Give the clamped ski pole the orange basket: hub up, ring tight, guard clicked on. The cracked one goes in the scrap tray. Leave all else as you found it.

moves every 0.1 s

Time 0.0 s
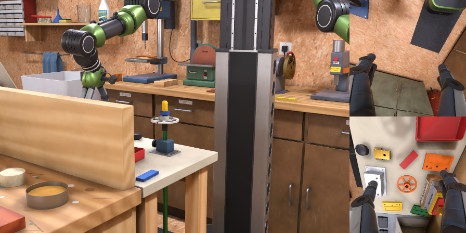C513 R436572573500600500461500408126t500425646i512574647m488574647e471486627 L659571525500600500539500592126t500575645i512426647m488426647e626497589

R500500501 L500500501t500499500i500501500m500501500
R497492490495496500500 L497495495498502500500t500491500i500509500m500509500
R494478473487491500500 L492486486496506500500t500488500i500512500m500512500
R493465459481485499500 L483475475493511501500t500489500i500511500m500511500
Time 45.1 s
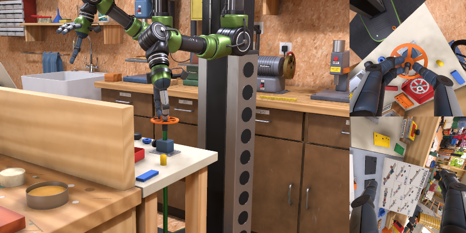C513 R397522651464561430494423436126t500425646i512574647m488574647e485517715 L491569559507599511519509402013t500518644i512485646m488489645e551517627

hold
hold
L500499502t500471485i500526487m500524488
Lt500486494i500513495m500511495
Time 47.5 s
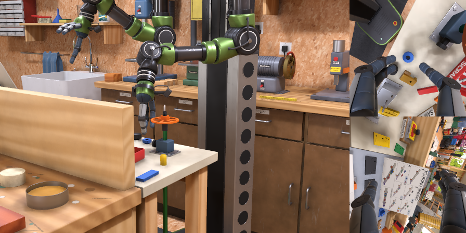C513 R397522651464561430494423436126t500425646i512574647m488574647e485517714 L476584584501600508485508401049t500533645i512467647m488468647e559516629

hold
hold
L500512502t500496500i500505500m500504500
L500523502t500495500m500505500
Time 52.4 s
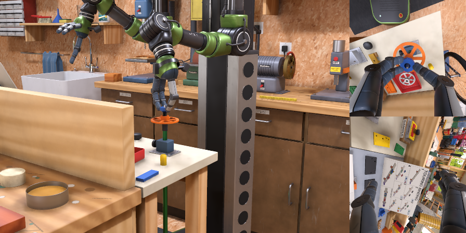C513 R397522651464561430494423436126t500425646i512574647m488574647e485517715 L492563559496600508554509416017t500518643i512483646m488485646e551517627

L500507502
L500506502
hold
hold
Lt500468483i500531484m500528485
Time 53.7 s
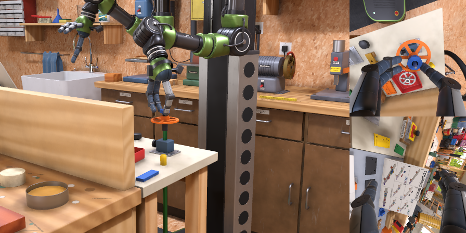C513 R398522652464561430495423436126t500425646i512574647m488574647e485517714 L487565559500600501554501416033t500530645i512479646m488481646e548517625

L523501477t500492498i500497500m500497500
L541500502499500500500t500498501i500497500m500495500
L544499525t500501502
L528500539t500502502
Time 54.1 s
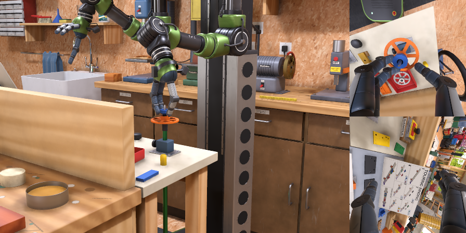C513 R396523651464562430494424436126t500425646i512574647m488574647e485517715 L492565554500600501554501416035t500523643i512465648m488477646e552517628

L504501540i500511498
L474501522i500504499m500507499
L456502500t500501500i500501500m500502500
L460502477
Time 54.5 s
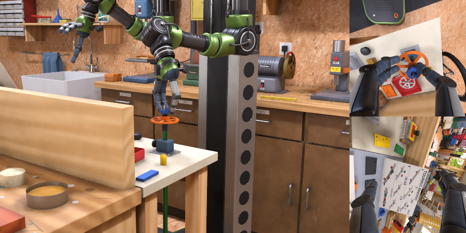C513 R398522651464561430495423436126t500425646i512574647m488574647e485517714 L492565564501600500555499416036t500529646i512476646m488476646e554517628

L472500463i500499501
L502500468t500489498
L530499482t500496500
L545499507t500500501
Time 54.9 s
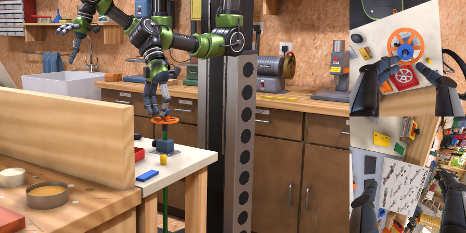C513 R396523651464562430494424436126t500425646i512574647m488574647e485517714 L488565553500600501554501416033t500525645i512474647m488475646e547517624

L542499528
L522501540t500501500i500512497
L497502538i500510498
L470502518i500503499m500506499
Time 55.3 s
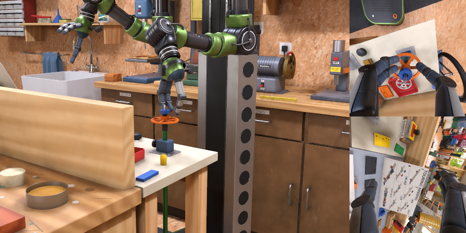C513 R398522652464561430495423436126t500425646i512574647m488574647e485517715 L497565563500600500554500416034t500526645i512475646m488474647e557516631

L456502496i500500501m500502500
L463501475i500498500
L477499463
L508500470t500490499m500499500
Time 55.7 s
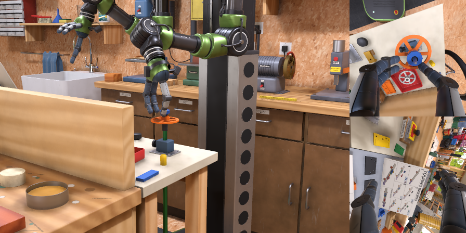C513 R397522651464562430494424436126t500425646i512574647m488574647e485517714 L485565557500600500554500416036t500529646i512475646m488476647e547517624

L534499485t500497500
L545500511
L540500531
L517501540i500514499
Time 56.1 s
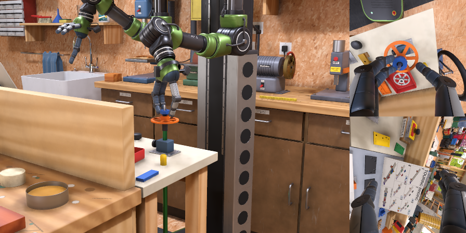C513 R396522652464561430494423436126t500425646i512574647m488574647e485517715 L495565557499600500555501416040t500526646i512469647m488467648e553517629

L492502536i500508499m500509499
L466501515i500503500
L455501492i500499500m500502500
L466501472i500499500
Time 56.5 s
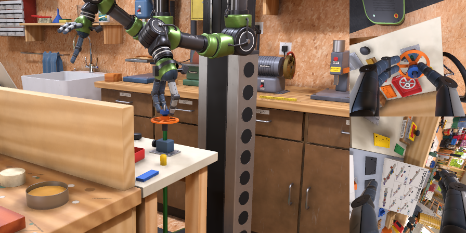C513 R398522651464561430495423436126t500425646i512574647m488574647e485517714 L491565564501600500555499417041t500534647i512476646m488475647e553517628

L481500462
L513500472t500491498
L537499489t500498499
L545499515
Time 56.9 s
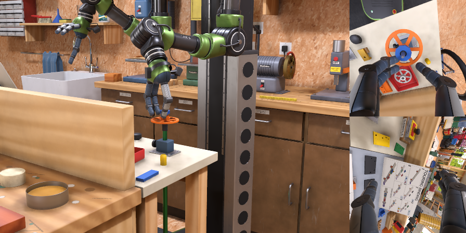C513 R396523651464562430494423436126t500425646i512574647m488574647e485517715 L489565553500600501554501416035t500525645i512470647m488475647e548517625

L538500534
L513501539i500514498
L488502534i500507499m500509498
L464502512i500502500m500504499
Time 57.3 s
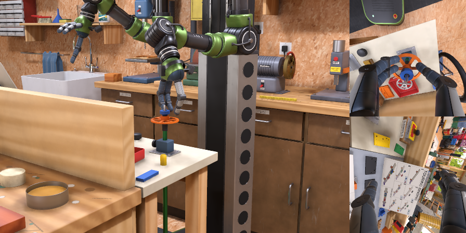C513 R398522652464561430495423436126t500425646i512574647m488574647e485517715 L496565564500600500554500416034t500526645i512476646m488474647e557516631

L455502489i500499500
L468501470m500499500
L485500462t500491499
L517500474t500492499
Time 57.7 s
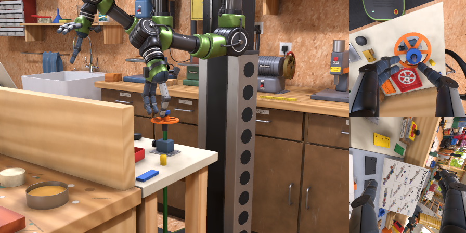C513 R397522651464562430494424436126t500425646i512574647m488574647e484517714 L485566556500600501554500416036t500528645i512475646m488475647e546517624

L539499493t500498500
L544499518
L536500536i500507499
L510501539i500513498m500502500
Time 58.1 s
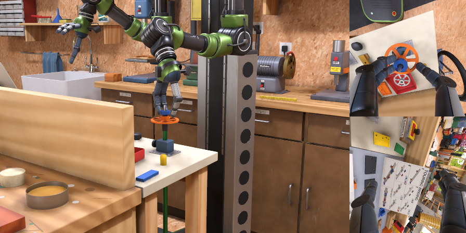C513 R396522652464561430494423436126t500425646i512574647m488574647e485517715 L494565556499600500555501416040t500526645i512468647m488468648e554517630

L483502531i500505499m500509498
L461501508i500501500m500504499
L456501485m500501500
L470500468t500499500
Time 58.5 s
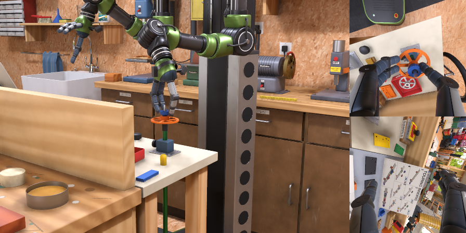C513 R398522651464561430495423436126t500425646i512574647m488574647e485517714 L490566563501600500555499417043t500535647i512475646m488475646e551517627

L490500463t500490498
L521500477t500494499
L542500496t500498500
L543500521
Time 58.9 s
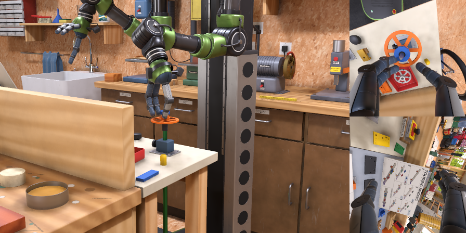C513 R396523651464562430494423436126t500425646i512574647m488574647e485517715 L490566553500600501554501416038t500526645i512467648m488475647e549517625

L533501538t500501500
L506501539i500513498
L479501528i500505499m500509498
L460501504i500501500m500503499
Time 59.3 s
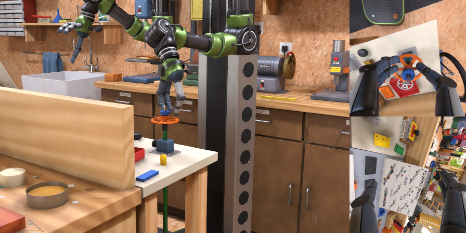C513 R398522652464561430495423436126t500425646i512574647m488574647e485517715 L497565563500600500554500416035t500526645i512475647m488473647e556516631

L457502482m500501500
L472500466
L494500464t500489499
L525500480
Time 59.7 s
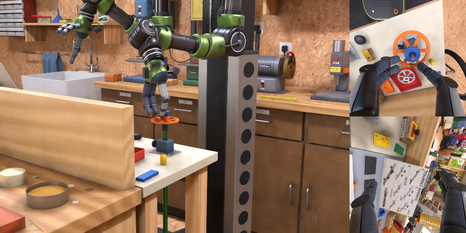C513 R396522651464562430494424436126t500425646i512574647m488574647e485517714 L485566555501600501554500416035t500527646i512476647m488475647e546517623

L544499500t500498500
L542500524
L533502539t500501500i500509498
L507501525503501501500i500514497
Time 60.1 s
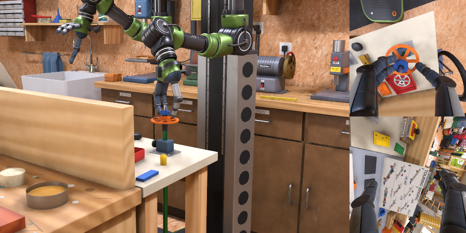C513 R396522651464561430494423436126t500425646i512574647m488574647e485517715 L496566559500600500555500416038t500525646i512472647m488469648e555517631

L485500502506501504500i500504499m500508498
L478500490507501504500m500503499
L483500491i500499501m500501500
hold
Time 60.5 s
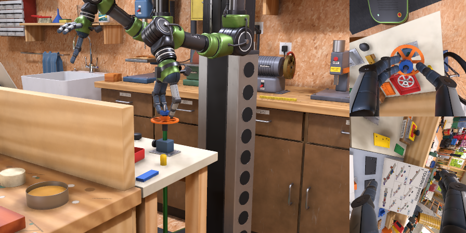C513 R398522651464561430495423436126t500425646i512574647m488574647e485517714 L493566559496600506554507416033t500526646i512476646m488476646e551517627

Lm500499500
hold
hold
hold
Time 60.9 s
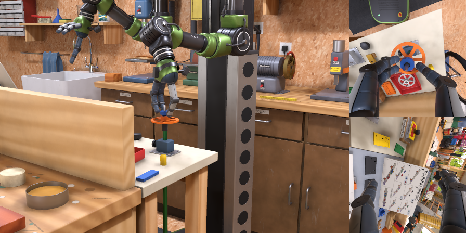C513 R397522651464561430494423436126t500425646i512574647m488574647e485517715 L492565559496600507554508416034t500526646i512475647m488475646e551517627

Lt500496500i500505500m500504500
Lt500495500i500506500
Lt500495500m500504500
Lt500495500i500506500m500504500
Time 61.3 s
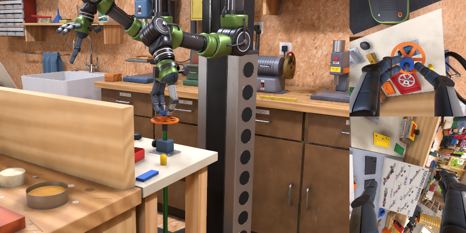C513 R397522651464561430494423436126t500425646i512574647m488574647e485517714 L491566558496600507554508416026t500522646i512479647m488478646e551517627

Lt500495500i500501499m500504500
Lt500499500m500504500
Li500500499m500504500
Lt500498499i500502500m500501500
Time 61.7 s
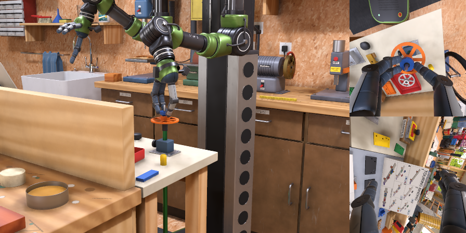C513 R397522651464561430494423436126t500425646i512574647m488574647e485517715 L492566558496600507554508416023t500520646i512479647m488482647e551517627

Lt500482493i500514496m500511496
Lt500471485i500523491m500520491
L501500502499501500500t500470484i500524490m500522490
L500500502499507500500t500470484i500525489m500522490
L500500502500514500500t500469483i500527488m500524489
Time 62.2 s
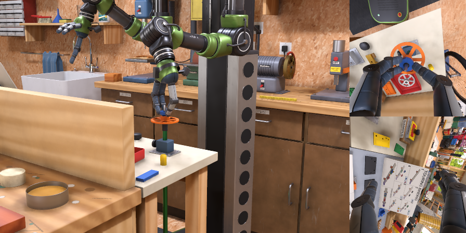C513 R397522651464561430494423436126t500425646i512574647m488574647e485517715 L492566558496600507552508415018t500517644i512481646m488483646e551517628

L499500503500519500500t500466480i500530486m500527487
L500500503500522500500t500463477i500532484m500529485
L500500503499523500500
L500500502500499500500
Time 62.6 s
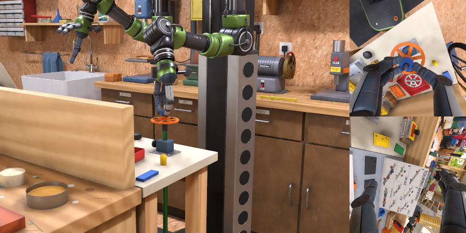C513 R397522651464561430494423436126t500425646i512574647m488574647e485517714 L492566558498600508531508405017t500517644i512481646m488484645e553517629

Lt500464477
hold
hold
hold
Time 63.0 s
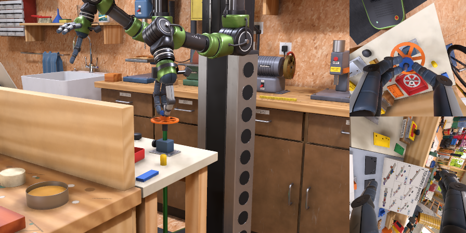C513 R397522651464561430494423436126t500425646i512574647m488574647e485517715 L492566558497600508538508408017t500517644i512481646m488484646e553517629

L500499502t500467481i500529486m500527487
Lt500484493i500514495m500513495
L500498502t500501500i500500501m500500501
Lt500502500i500498500m500498500
L500493502t500502500i500497500m500497500
L500488502t500503499i500496499m500497499
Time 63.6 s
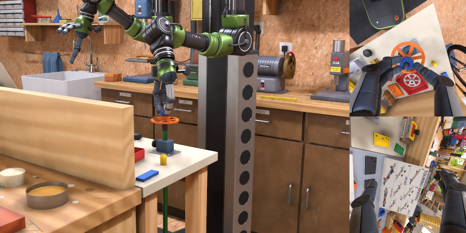C513 R397522651464561430494423436126t500425646i512574647m488574647e485517715 L492564558497600508538508408023t500520644i512478647m488481646e552517629

L500478502t500510500i500491499m500490499
L500471499t500510501m500490500
L500474485500501500500t500508501i500494500m500492501
L500483468t500504501m500496501
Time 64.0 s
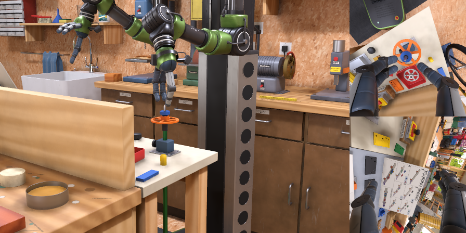C513 R397522651464561430494423436126t500425646i512574647m488574647e485517715 L491557557497600508538508408040t500529645i512471646m488472646e551517627

L499501455
L499517451500501500500
L499532453
L500540458500501500500
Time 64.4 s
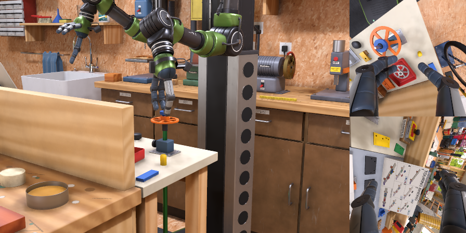C513 R397522651464561430494423436126t500425646i512574647m488574647e485517715 L491562539497600509537509407043t500531645i512470646m488471647e543517619

L500547467500501500500
L500550475
L500547485499501501500
L500539492499501501500
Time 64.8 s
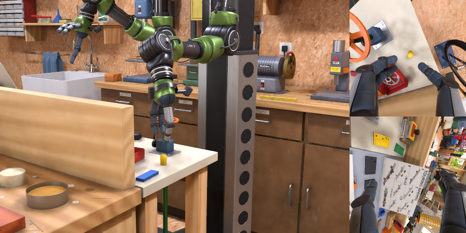C513 R397522651464561430494423436126t500425646i512574647m488574647e485517715 L491578530497599510536510407043t500531645i512470646m488471647e539516613

L501527498
L501515501
L501507502
hold
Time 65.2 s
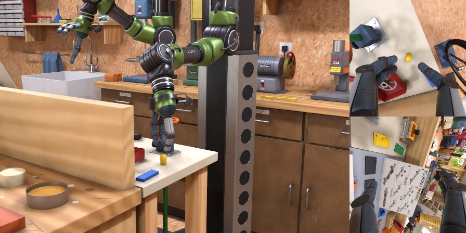C513 R397522651464561430494423436126t500425646i512574647m488574647e485517715 L491583529497600509535510407043t500531645i512470646m488471647e539515612

L500501502
hold
hold
L500512502t500492500i500508500m500508500
L501523502t500488500i500511500m500512500
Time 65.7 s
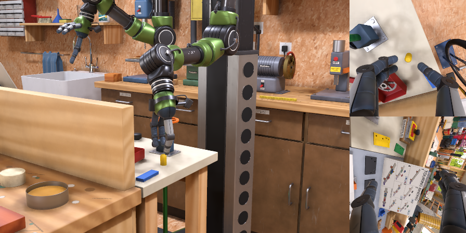C513 R397522651464561430494423436126t500425646i512574647m488574647e485517715 L491585529497600509535510407037t500527645i512473646m488474647e539515612

L501528502t500488500i500511500m500512500
L501524502t500488500i500512500m500512500
L500515502t500495500i500505500m500504500
L500508502t500490496i500508498m500508497
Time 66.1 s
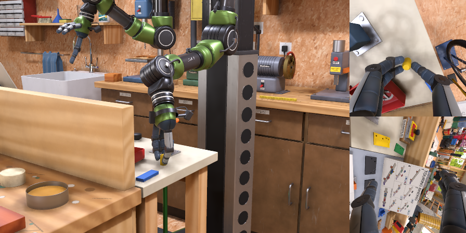C513 R397522651464561430494423436126t500425646i512574647m488574647e485517715 L491593529497600509535510407013t500515645i512485646m488485647e538515611

L500503502t500497500i500503500m500503500
Lt500497500i500504500m500504500
Lt500491497i500508497m500507498
Lt500476486i500520491m500519491
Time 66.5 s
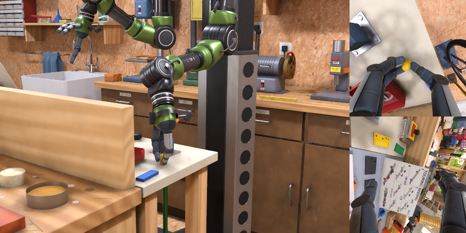C513 R397522651464561430494423436126t500425646i512574647m488574647e485517715 L491593529497600509535510407007t500512645i512487646m488489646e538515611

Lt500468478i500526486m500525486
Lt500472482i500524488m500522488
L501494502i500526487m500524488
L501487502500501500500t500473483i500528485m500525486
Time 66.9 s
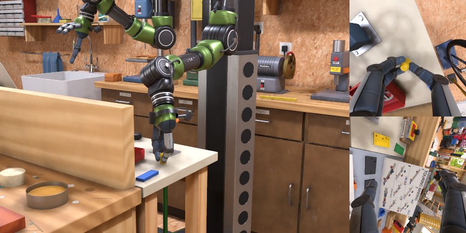C513 R397522651464561430494423436126t500425646i512574647m488574647e485517715 L491593529497600509535510407003t500509642i512487646m488489645e538515611

L500475502500502500500m500526486
L500464503500503500500
L500452506501504500500
L500444511501505500500
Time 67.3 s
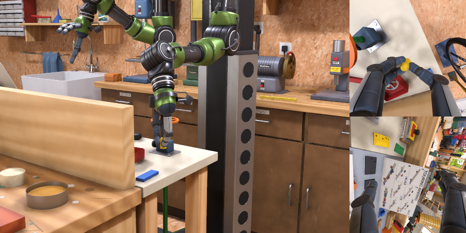C513 R397522651464561430494423436126t500425646i512574647m488574647e485517715 L491580530497600509532510406003t500509642i512487646m488490645e539516613

L501441517501505500500
L500441524501505500500
L500445533501505500500t500473484i500529484m500520489
L501451541501505500500
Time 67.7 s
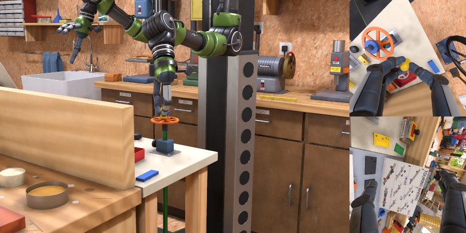C513 R397522651464561430494423436126t500425646i512574647m488574647e485517715 L491562537497599510527510404001t500508642i512487646m488493644e542516618

L501462549501505500500t500474485i500528485m500519490
L501475554501505500500
L501492549501505500500t500475485
L501505538501505500500
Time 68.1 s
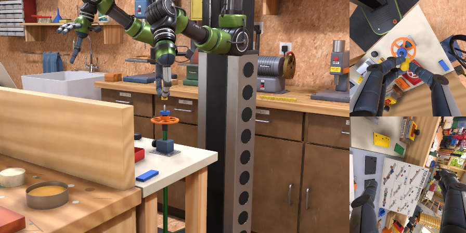C513 R397522651464561430494423436126t500425646i512574647m488574647e485517715 L492552554497599510520511403001t500509642i512487646m488493644e549517626

L500511523t500476486i500527485m500518490
L500510512t500480490i500524488m500514493
Lt500485493i500520490m500510495
L500503502
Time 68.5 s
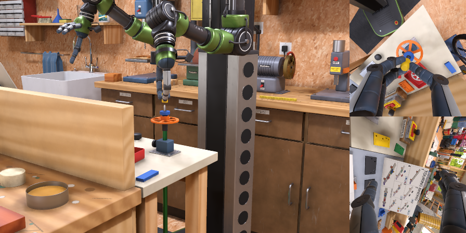C513 R397522651464561430494423436126t500425646i512574647m488574647e485517714 L492555558498599511518511402002t500509643i512487646m488493644e552517629

hold
hold
hold
L500501502
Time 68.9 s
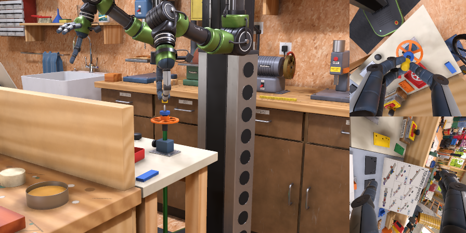C513 R397522651464561430494423436126t500425646i512574647m488574647e485517715 L492555558498599511518512402002t500510643i512487646m488493644e552517629

L500503501499500499500
L500505501
L500506501
L500507502
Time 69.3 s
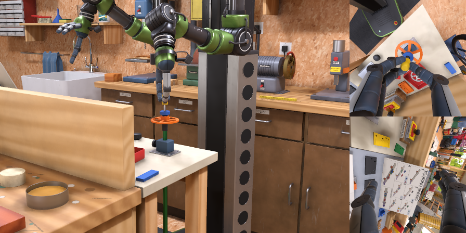C513 R397522651464561430494423436126t500425646i512574647m488574647e485517715 L491556558498599511518511402002t500510643i512487646m488493644e552517629

L500507502
L500508503
L500508502
L500508502
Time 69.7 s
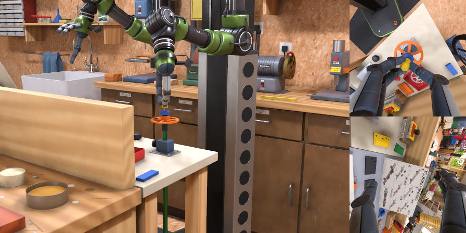C513 R397522651464561430494423436126t500425646i512574647m488574647e485517715 L491559558499599511518511402002t500510643i512487646m488493644e553517629

L500507502
L500507502
L500507502
L500508502
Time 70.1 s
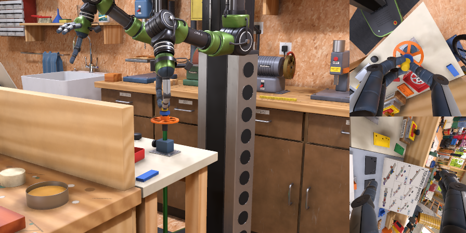C513 R397522651464561430494423436126t500425646i512574647m488574647e485517715 L491561558498599511518511402002t500510643i512487646m488493644e553517629

L501508502t500483492i500521489m500511495
R500501502 L501510502t500478488i500525487m500515493
L501510502t500474485i500528485m500518491
Lt500474484i500528484
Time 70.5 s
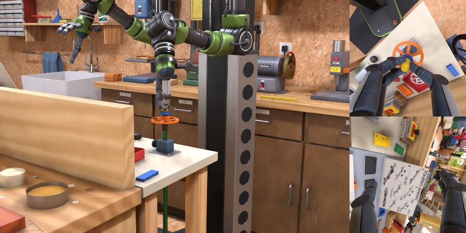C513 R397522651464561430494423436126t500425646i512574647m488574647e485517715 L491562558498599510518510402001t500509642i512487645m488493644e553517629

Lt500472482i500525488m500520489
hold
L500508503t500472481i500527487m500521488
Lt500471481i500528486
L500505503t500470480i500529485m500522487
L500499504t500470479i500530485m500522487
L500496504
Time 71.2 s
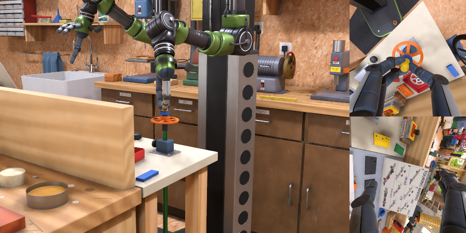C513 R397522651464561430494423436126t500425646i512574647m488574647e485517714 L492562557498599511518511402000t500508642i512487645m488494643e553517629

L500496504
hold
hold
Lt500475484i500525488m500517490
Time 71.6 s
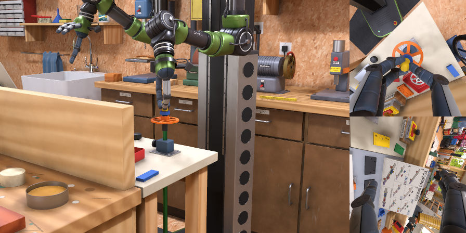C513 R397522651464562430494424436126t500425646i512574647m488574647e485517714 L491561558499599511518511402000t500508642i512487645m488495643e553517629

L500498503t500490495i500510497m500507497
Lt500501500i500499500m500499500
L500498503t500501500i500498500m500498500
L500492503t500502500i500497500m500497500
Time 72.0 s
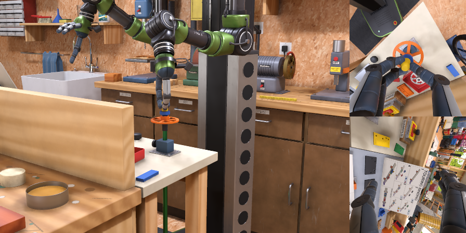C513 R397522651464561430494423436126t500425646i512574647m488574647e485517715 L491561558499599511518511402005t500511643i512485646m488494644e553517629

L501485502t500502500i500496500m500496500
L501475502t500513501i500488500m500482501
L502468503t500524502i500480500m500472501
L505466508t500521502i500485500
